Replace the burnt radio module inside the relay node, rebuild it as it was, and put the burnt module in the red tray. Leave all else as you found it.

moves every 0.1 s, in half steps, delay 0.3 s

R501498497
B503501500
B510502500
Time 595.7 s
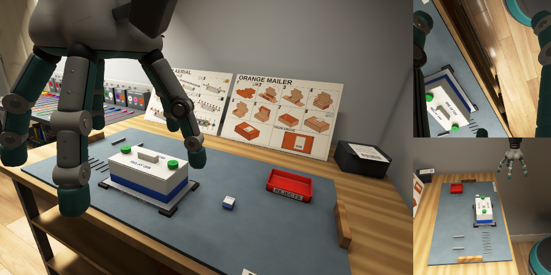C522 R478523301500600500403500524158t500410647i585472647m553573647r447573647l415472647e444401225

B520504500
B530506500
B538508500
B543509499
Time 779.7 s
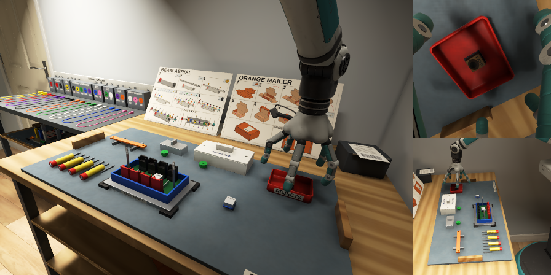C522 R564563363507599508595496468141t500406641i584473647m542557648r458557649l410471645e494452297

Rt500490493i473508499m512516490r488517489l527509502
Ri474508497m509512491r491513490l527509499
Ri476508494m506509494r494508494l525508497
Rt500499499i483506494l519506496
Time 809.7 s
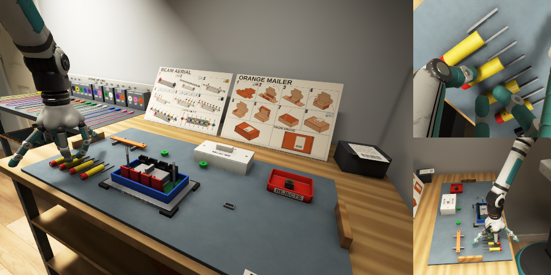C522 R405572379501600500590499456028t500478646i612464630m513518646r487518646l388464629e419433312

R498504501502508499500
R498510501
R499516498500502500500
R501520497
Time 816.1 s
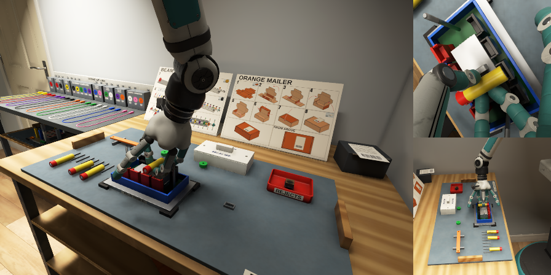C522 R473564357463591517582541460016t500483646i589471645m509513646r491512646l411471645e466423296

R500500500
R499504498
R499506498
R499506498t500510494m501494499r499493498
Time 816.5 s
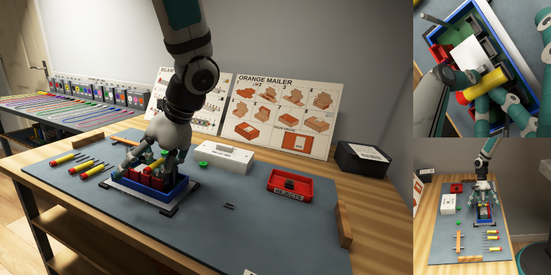C522 R473564358463591517582541460016t500483646i589471645m509513645r491512646l411471645e466424296

hold
hold
hold
R499500498t500506497m501497499r500497499
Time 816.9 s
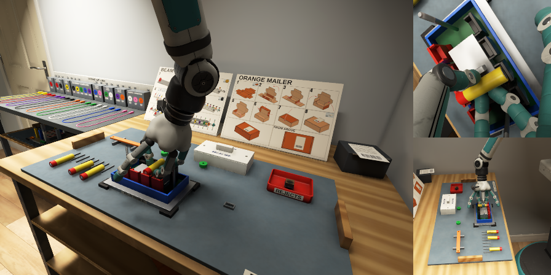C522 R473565358463591517582541460016t500483646i589471645m509512645r491512646l411471645e467424297

R499500498498498501500t500501500m500500499r500501500
R499500498t500499500m500501500
R499500498500500500500m501501500r499501500
Rt500499499
Ri502499499m502501500r498501500l498500499
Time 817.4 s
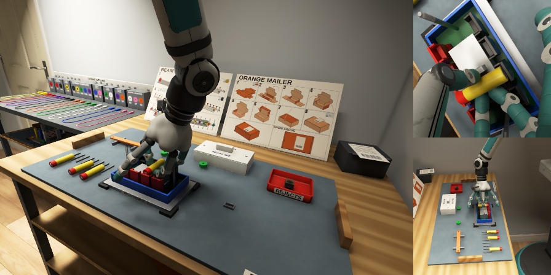C522 R473565358463591516582541460017t500482647i589471645m509513645r491513646l411471645e467424297

R499492498t500497500m502502500r498502500
R501484497t500498500r498502500
R501472497t500499500
R499462498
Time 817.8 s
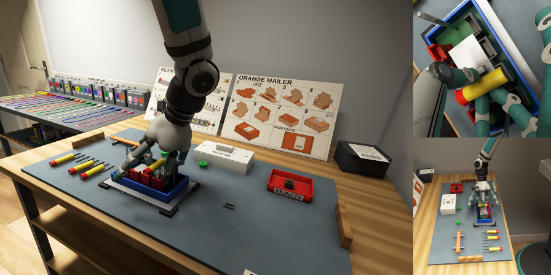C522 R473565358463591516582541460020t500480646i589471645m510514645r490514646l410471645e467424297

R499450498i508498496m501501500r499501500l492497496
R497444499i515495491r499502500l485495491
R490456502499500498500t500500501i516495490m501502501l486495491
R476472505499500496500i513496490l489496492
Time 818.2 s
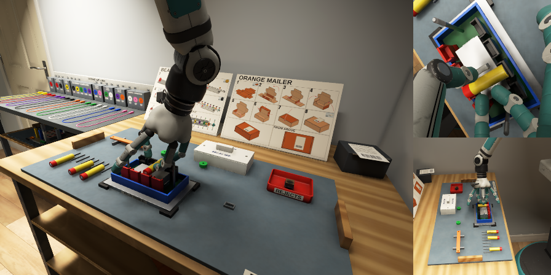C522 R473559358463591517582541460024t500479646i591470644m512516646r488516646l409471644e465421294

R454482513498500494500i508497493l492497493
R431482522496500491500i505498495l494498495
R408482528493500488500i503499497l497499497
R395484533492500486500l496499496
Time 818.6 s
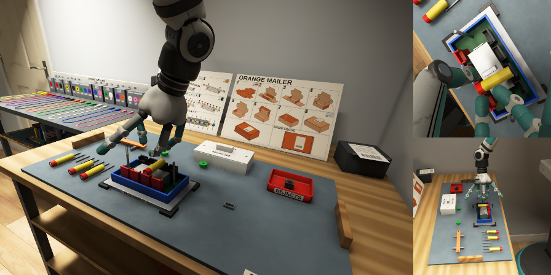C522 R469550359465592516583539459027t500479647i608465633m513517646r488517646l392465634e461416290

R389498536494500485500
R388514538494500485500
R386532537492500486500l496499496
R388542536494500485500
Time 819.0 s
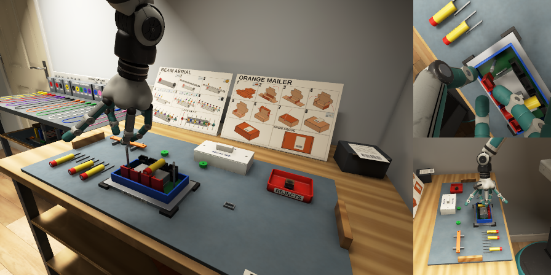C522 R449548366474596511586528458027t500479647i612463629m513517646r487517646l390464632e449413291

R388546536494502485500
R389546536494502485500l497499497
R393546534494500485500
R403542531495500487500
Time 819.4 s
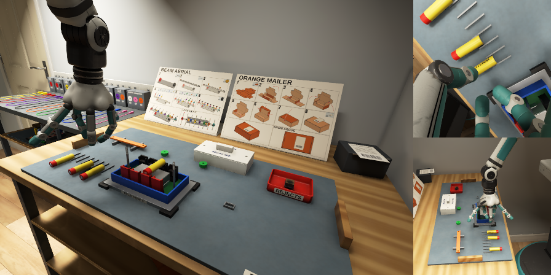C522 R424556374486599506589515457027t500479647i612463629m513517646r487517646l389464631e435418300

R423536523496500491500
R446528516497500493500
R469520509
R488516502
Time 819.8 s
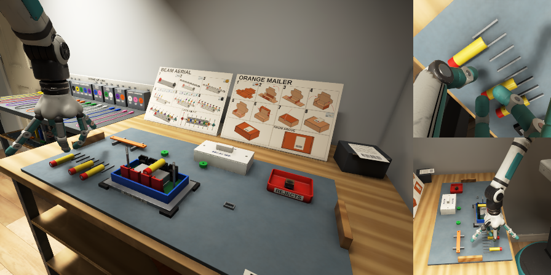C522 R401566382497600501590503456027t500479647i612463629m513517646r487517646l389464631e420430309

R497510499
R501506497
hold
hold
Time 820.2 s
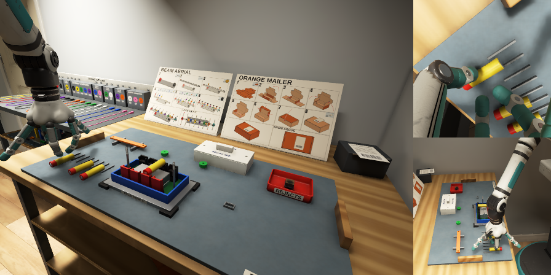C522 R395571384500600500590500456027t500479647i612463629m513517646r487517646l389464630e414436313

R501498497
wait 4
R503496497
hold
hold
hold
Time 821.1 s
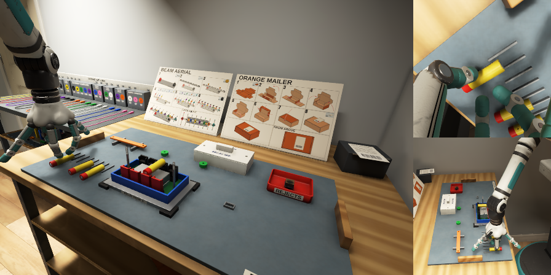C522 R395571384500600500590500456027t500479647i612463629m513517646r487517646l389464630e414437313

R503508497500502500500
R505518496
R505524496
R501522497
R501518497
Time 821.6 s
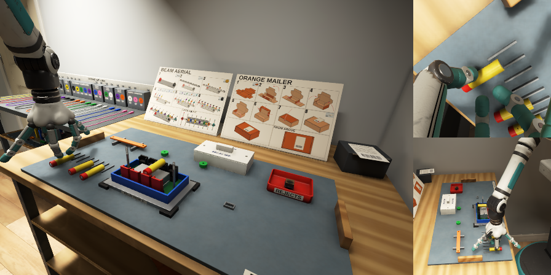C522 R395572384500600500590500456027t500479647i612463629m513517646r487517646l388464630e414437314

R501510497
R501504497
hold
hold
